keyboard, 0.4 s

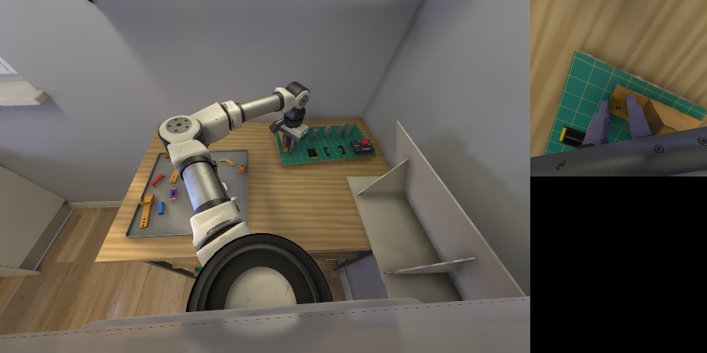R 101 526 531, 1 100 0, -71 0 70, 23. Base. Head -3 54. Camera 569, 0 81 58, 100 0 0

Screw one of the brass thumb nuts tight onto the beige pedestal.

> z10
